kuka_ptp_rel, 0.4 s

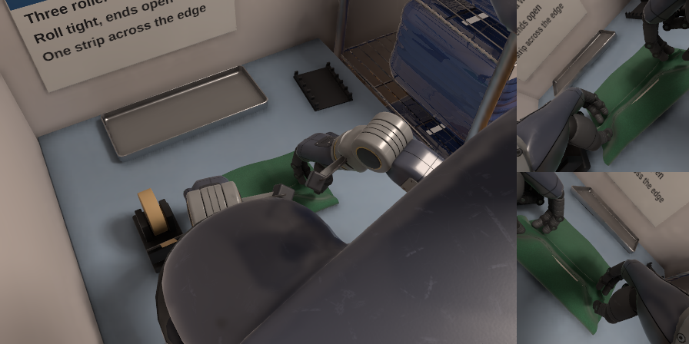R joints -14 0 -11 106 -9 -69 14, 433 -60 880, 2 0 -100, 98 21 2, 17, tips 15 32 124, 24 65 125, 6 63 125, -10 40 66, -21 39 60. L joints 4 -3 -15 109 1 -68 -2, 435 121 877, 2 -1 -100, -98 21 -2, 20, tips 15 -33 124, 23 -72 125, 7 -63 125, -10 -40 66, -21 -39 59. Torso joints 660. Base. Camera -54 265 1643, 57 -25 -78, -44 -90 -3

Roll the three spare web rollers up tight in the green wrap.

R: PTP_REL {A1 2.76, A2 -5.02, A3 2.69, A4 9.11, A5 1.48, A6 -2.54, A7 -4.47}
R: GRIP(13.4)
R: SET_thumb({thumb_x -0.2, thumb_y -4.3, thumb_z 0.7})
R: SET_index({index_x 0.1, index_y 1.0, index_z 0.1})
R: SET_middle({middle_x 0.2, middle_y 2.4, middle_z 1.2})
R: SET_little({little_x 0.2, little_y 0.5, little_z -0.6})
L: PTP_REL {A1 -0.23, A2 0.17, A3 -0.13, A4 2.85, A5 -0.43, A6 -2.33, A7 0.35}
L: GRIP(19.2)
L: SET_thumb({thumb_x -1.0, thumb_y 8.7, thumb_z 2.2})
L: SET_index({index_x 0.2, index_y 3.5, index_z 0.6})
L: SET_middle({middle_x -0.2, middle_y -2.9, middle_z 0.8})
L: SET_ring({ring_x 0.0, ring_y 0.0, ring_z 1.0})
L: SET_little({little_x -0.2, little_y 0.0, little_z 0.6})
